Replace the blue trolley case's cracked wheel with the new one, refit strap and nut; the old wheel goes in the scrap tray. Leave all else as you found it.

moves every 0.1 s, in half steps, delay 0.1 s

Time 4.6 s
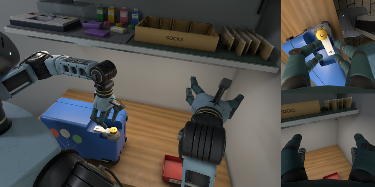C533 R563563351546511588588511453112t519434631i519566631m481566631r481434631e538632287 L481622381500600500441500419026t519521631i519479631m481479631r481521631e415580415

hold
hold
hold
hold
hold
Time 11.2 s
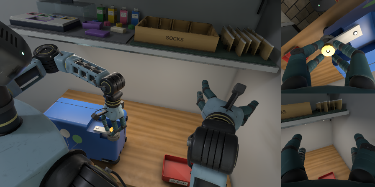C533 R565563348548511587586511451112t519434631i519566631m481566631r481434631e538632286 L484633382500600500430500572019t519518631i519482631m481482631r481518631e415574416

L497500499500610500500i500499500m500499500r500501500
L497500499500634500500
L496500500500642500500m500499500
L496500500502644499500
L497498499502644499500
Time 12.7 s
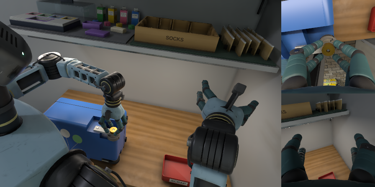C533 R565563348548510587586511451112t519434631i519566631m481566631r481434631e538632286 L484633382501600500585500447022t519519631i519481631m481481631r481519631e416583417

L496498500501644502500
L497498499502644499500
L497498499500644500500
L497500499500644500500
L497500499500644500500
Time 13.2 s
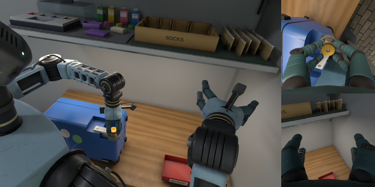C533 R565563348548510587586511451112t519434631i519566631m481566631r481434631e538632286 L484632382500600500497500400022t519519631i519481631m481481631r481519631e416585417

L497500499500644500500
L497500499500644500500
L497498499500644500500
L497498499500644500500
L497498499500644500500
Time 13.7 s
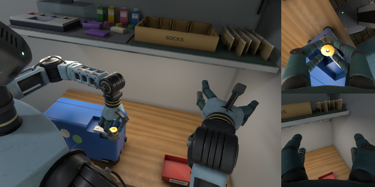C533 R565563348548510587586511451112t519434631i519566631m481566631r481434631e538632286 L484633382500600500412500452022t519519631i519481631m481481631r481519631e416587418

L497500499500644500500
L497500499500618500500
L497500499502574499500
hold
L497498499500510500500
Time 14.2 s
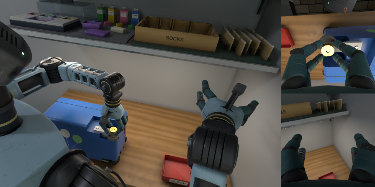C533 R565563348548511587586511451112t519434631i519566631m481566631r481434631e538632286 L484633382500600500405500532022t519519631i519481631m481481631r481519631e417588418

L496498500500502500500t499495500i500505500m500505500r500496500
hold
Lt500494500i500505500m500505500r500496500
L497500499t500499500i500502500m500502500
Lt500496498i500506498m500506498r500495498
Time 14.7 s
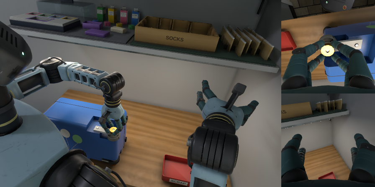C533 R565563348548511587586511451112t519434631i519566631m481566631r481434631e538632286 L484633382500600500406500534012t518513631i519485631m481485631r481515631e416588418

Lt500493497i500511496m500511496r500490496
L497500499500474500500t500491497i500513495m500513495r500487496
L497498499500430500500r500489496
L496498500500388500500i500510496m500510496
L496498500500366500500t500497499i500507497m500507497r500494498
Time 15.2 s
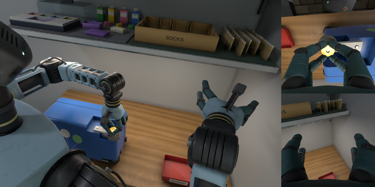C533 R565563348548511587586511451112t519434631i519566631m481566631r481434631e538632286 L484633382500600500401500513001t519508629i519490630m481490630r481509629e417587417

L496498500499358498500t500498499i500506498m500506498r500495498
L496498500499356498500t500499500i500505499m500505499r500497499
L496498500499356498500i500503499m500503499r500498499
L496498500500356500500t499500500i500503499m500502499r500499500
L496498500500356500500t499501500i500502499r500499500e499484498
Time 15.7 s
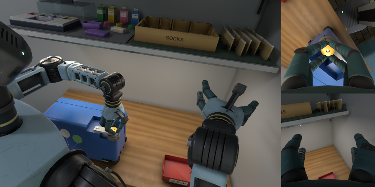C533 R565563348548510587586511451112t519434631i519566631m481566631r481434631e539632286 L484633382500600500437500423003t519509630i519490630m481490630r481510630e416586418

L496498500500354500500m500501499r500499500
L496498500499354498500i500501500m500501500r500500501
L496498500499354498500
L495500498499356498500r500499500
L495500498500356500500
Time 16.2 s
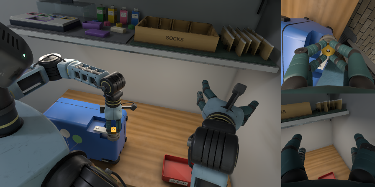C533 R565563348548511587586511451112t519434631i519566631m481566631r481434631e539632286 L484632382500600500536500407004t519510630i519490631m481490630r481511631e416583417

L495500498500356500500
L496498500500356500500m500499500r500500499
L496498500500356500500t500500501i500499500
L497500499500356500500
L497500499500356500500r500499500
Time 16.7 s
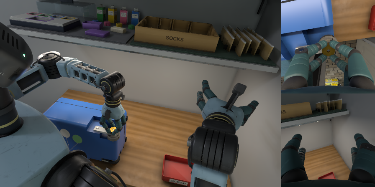C533 R565563348548510587586511451112t519434631i519566631m481566631r481434631e539632286 L484632382500600500599500483004t519511631i519490630m481489630r481512630e416581417

L497500499499354498500r500499500
L497498499499354498500
L496500500500354500500
L496498500500356500500
L496498500500356500500
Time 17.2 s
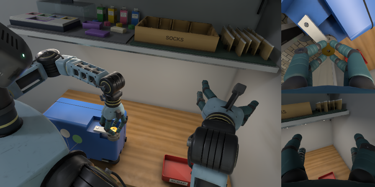C533 R565563348548510587586511451112t519434631i519566631m481566631r481434631e539632286 L484632382500600500564500577005t519511631i519490630m481489630r481512630e415578417

L496500500499356498500
L496500500499356498500
L496498500499356498500
L496498500498356501500
L496498500498380501500t500501499i500499500r500501500
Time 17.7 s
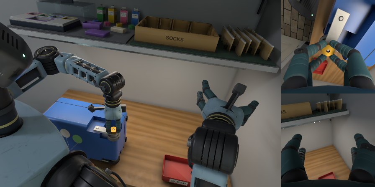C533 R565563348548510587586511451112t519434631i519566631m481566631r481434631e539632286 L484632382501600501466500594005t519510631i519489631m481488631r481511630e415575416

L497500499500424500500t500504500i500497501m500497501r500504501
Lt500507500i500494500m500494500r500507501
Lt500507500i500493500m500493500r500507500
L497498499t500505500i500493500m500494500r500506500
L497498499i500496500m500497500r500503500
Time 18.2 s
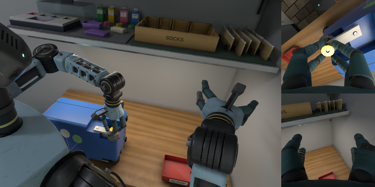C533 R565563348548510587586511451112t519434631i519566631m481566631r481434631e539632286 L484632382500600501429500570018t519518631i519483631m481483631r481517631e415574416

Li500499500
hold
hold
L497500499500546500500
L497500499500592500500
L497500499500630500500
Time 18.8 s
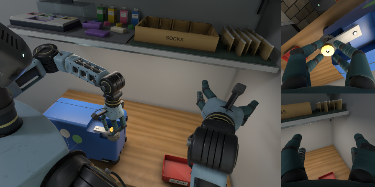C533 R565563348548510587586511451112t519434631i519566631m481566631r481434631e539632286 L484632382500600501438500578022t519519631i519481631m481481631r481519631e415575416

L497498499500642500500
L497498499500644500500
L497500499500644500500
L497500499500644500500
L496500500502644499500
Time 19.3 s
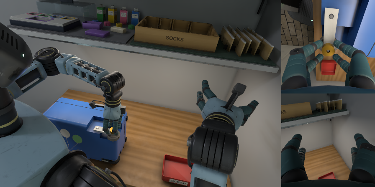C533 R565563348548511587586511451112t519434631i519566631m481566631r481434631e539632286 L484632382500600500534500594022t519519631i519481631m481481631r481519631e415579417

L496498500502644499500
L497498499502644499500
L497500499503644501500
L496500497501644502500
L497500499500644500500
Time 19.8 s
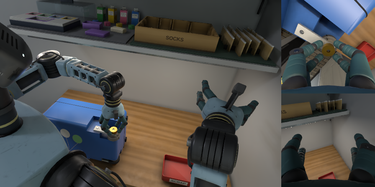C533 R565563348548510587586511451112t519434631i519566631m481566631r481434631e539632286 L484632382500600500598500518022t519519631i519481631m481481631r481519631e416582417

L497498499500644500500
L497500499500644500500
L497498499502644499500
L497498499500644500500
L497498499500644500500
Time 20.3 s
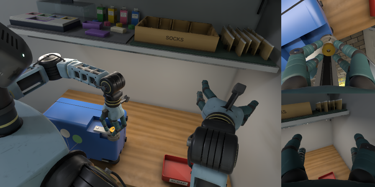C533 R565563348548511587586511451112t519434631i519566631m481566631r481434631e539632286 L484632382500600500565500424022t519519631i519481631m481481631r481519631e416584417

L496500500500644500500
L497500499500644500500
L497500499500644500500e500500500
L497500499500644500500
L497500499500646500500
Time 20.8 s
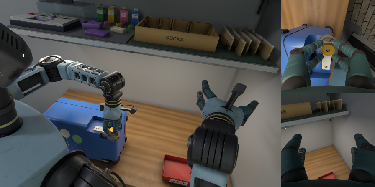C533 R565563348548511587586511451112t519434631i519566631m481566631r481434631e539632286 L484632382500600500468500405022t519519631i519481631m481481631r481519631e416585417

L497498499502646499500
L497498499502644499500
L497498499500644500500
L497500499501644502500
L497500499501636502500
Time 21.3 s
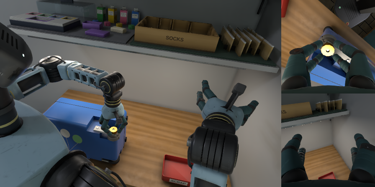C533 R565563348548510587586511451112t519434631i519566631m481566631r481434631e539632286 L484632382500600500402500481022t519519631i519481631m481481631r481519631e416587417

L497500499500598500500
L497498499500554500500
hold
Lt500495500i500505500m500505500r500496500
hold
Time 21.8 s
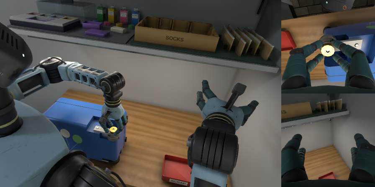C533 R565563348548510587586511451112t519434631i519566631m481566631r481434631e539632286 L484632382500600500406500534022t519519631i519481631m481481631r481519631e417587417

Lt500495500r500496500
Lt500497500i500504500m500504500r500496500
Lt500498499i500504499m500504499r500496499
L496500500t500495498i500509497m500509497r500491497
L496500500500492500500t500495498
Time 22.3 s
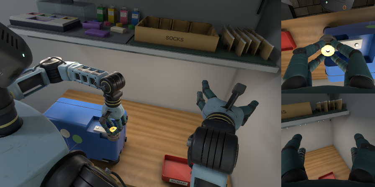C533 R565563348548511587586511451112t519434631i519566631m481566631r481434631e539632286 L484632382500600500406500534009t519513630i519488631m481486631r481513630e417587417

L496500500500452500500i500505498m500507497r500496498
L496498500500408500500i500505498m500508497r500496498
L496498500499374498500t500496499i500506498r500495498
L496498500499360498500i500507497m500509496r500494497
L496498500499356498500t499495498i500509496m500511496r500492497
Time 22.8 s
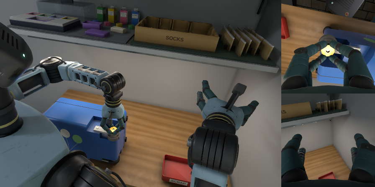C533 R565563348548511587586511451112t519434631i519566631m481566631r481434631e539632286 L484632382500600500401500484002t519509630i519491629m481489630r481509629e416587417

L496498500500356500500t499495498
L496498500500356500500
L496498500500356500500i500507497m500508497r500494498
L496498500499354498500t500497499i500506498m500507497r500495498
L496498500499354498500m500506498r500496499
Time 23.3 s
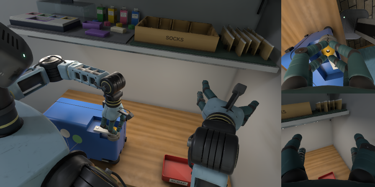C533 R565563348548510587586511451112t519434631i519566631m481566631r481434631e539632286 L484632382500600500464500407001t519509629i519492629m481491630r481508629e416585417

L496498500499354498500t500498500i500504499m500505498
L496498500500356500500i500503499m500504499r500497499
L495498498500356500500t499499500i500502499m500503499r500498499
L495498498500356500500t499500500i500501500m500501500r500499500
L495498498500356500500i500499500
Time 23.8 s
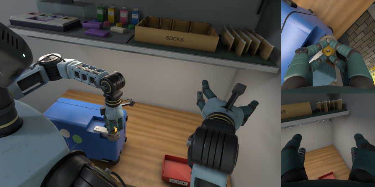C533 R565563348548510587586511451112t519434631i519566631m481566631r481434631e539632286 L484632382500600500563500422001t519509630i519492630m481491630r481509630e416583417

L496498500500356500500m500501500r500500501
L497500499500356500500t499500500m500499500
L497500499500354500500i500499500r500501500
L497500499500354500500i500499501
L496500500499354498500
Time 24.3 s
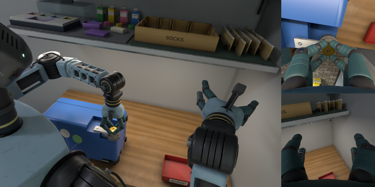C533 R565563348548510587586511451112t519434631i519566631m481566631r481434631e539632286 L484632382500600500599500515004t519511631i519491630m481490630r481510630e416581417

L496500500499356498500
L496500500499356498500t500501500
L496500500500356500500i500499500r500501501
L496500500500356500500
L496498500500356500500t500499500
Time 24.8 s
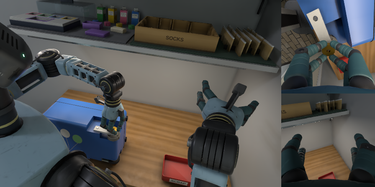C533 R565563348548510587586511451112t519434631i519566631m481566631r481434631e539632286 L484632382501600500537499593005t519512631i519490630m481490630r481510630e415578417

L496500500498356501500t500498500i500502500m500502500r500499500
L496500500497356499500i500502499m500503499r500498499
L496500500499362498500
L496500500500402500500t500501500i500499500m500500499r500501500
L496500500500446500500t500505500i500495500m500495500r500506501
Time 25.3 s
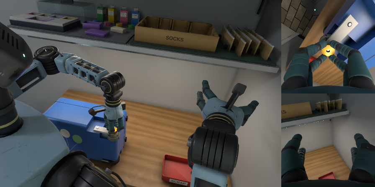C533 R565563348548510587586511451112t519434631i519566631m481566631r481434631e539632286 L484632382501600500440500580004t519510631i519490630m481489631r481509630e415575416

Lt500508500i500492500m500492500r500509501
Lt500507500i500492501m500492501r500509501
Li500493501m500494501r500507501
Li500497500m500498500r500503500
Li500499500
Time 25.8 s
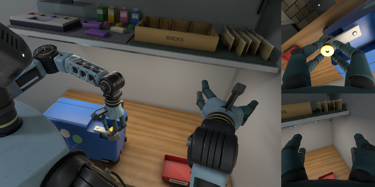C533 R565563348548510587586511451112t519434631i519566631m481566631r481434631e539632286 L484632382500600500429500570022t519519631i519481631m481481631r481519631e415575416

hold
hold
L497498499500546500500
L497498499500594500500
L497498499500630500500
L497500499500642500500
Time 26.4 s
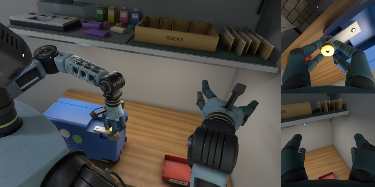C533 R565563348548510587586511451112t519434631i519566631m481566631r481434631e539632286 L484632382500600500453500588022t519519631i519481631m481481631r481520631e415577416

L497500499502644499500
L497500499502644499500
L496498497503644501500
L496498497501644502500
L497498499500644500500
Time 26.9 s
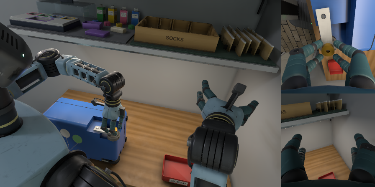C533 R565563348548511587586511451112t519434631i519566631m481566631r481434631e539632286 L484632382500600500543500590022t519519631i519481631m481481631r481520631e415579417

L496500500500644500500
L496500500502644499500e501506502
L497500499502644499500
L497500499502644499500
L497500499500644500500
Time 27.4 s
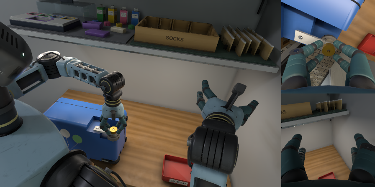C533 R565563348548510587586511451112t519434631i519566631m481566631r481434631e538632286 L484632382500600500600500498022t519519631i519481631m481481631r481520631e416582417

L497498499500646500500
L497498499500646500500
L497498499502644499500
L497500499502644499500
L497500499502644499500
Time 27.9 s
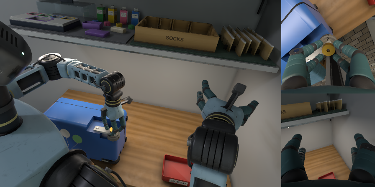C533 R565563348548511587586511451112t519434631i519566631m481566631r481434631e538632286 L484632382500600500548500412022t519519631i519481631m481481631r481520631e416584417

L497500499501644502500
L497498499501644502500
L497498499500644500500
L497500499500644500500
L496500500500644500500
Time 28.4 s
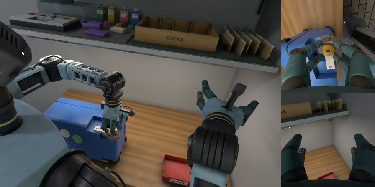C533 R565563348548510587586511451112t519434631i519566631m481566631r481434631e538632286 L484632382500600500448500414022t519519631i519481631m481481631r481520631e416586417

L496500500500644500500
L497498499500646500500
L497498499500646500500
L497500499503638501500
L497500499501598502500
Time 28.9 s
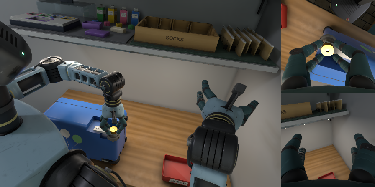C533 R565563348548510587586511451112t519434631i519566631m481566631r481434631e538632286 L484632382500600500400500502022t519519631i519481631m481481631r481520631e416587418

L497500499500552500500
hold
Lt500496500i500505500m500504500r500495500
hold
Lt500496500i500505500m500504500r500495500
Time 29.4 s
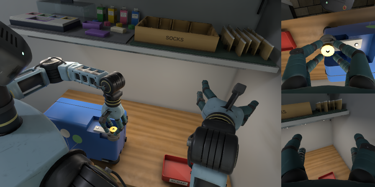C533 R565563348548511587586511451112t519434631i519566631m481566631r481434631e538632286 L484632382500600500406500534018t519517631i519483631m481483631r481517631e417588418

Lt500496500i500504500m500504500r500496500
Lt500499499i500503499m500502499r500497499
Lt500496498i500508497m500507497r500492497
Lt500493497i500512495m500512495r500488495
hold
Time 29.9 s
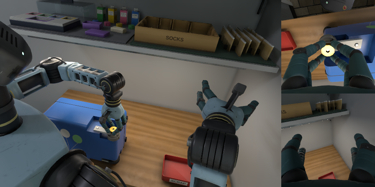C533 R565563348548511587586511451112t519434631i519566631m481566631r481434631e538632286 L484632382500600500406500534007t519512630i519489630m481487630r481511630e417588417

L496498500500494500500i500510496
L496498500500454500500
L496498500500410500500
L495498498500374500500
L496496500500360500500t499496499m500509497r500492497
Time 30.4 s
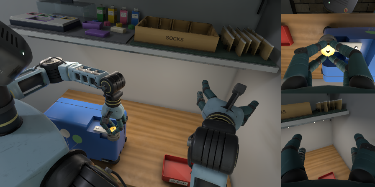C533 R565563348548510587586511451112t519434631i519566631m481566631r481434631e538632286 L484632382500600500400500505002t519510629i519491629m481490629r481508629e417587418

L496496500500356500500
L496496500500356500500t500496499i500509497
L496496500501356497500m500509497
L496498500501354497500t500495498i500509496
L496498500499354498500
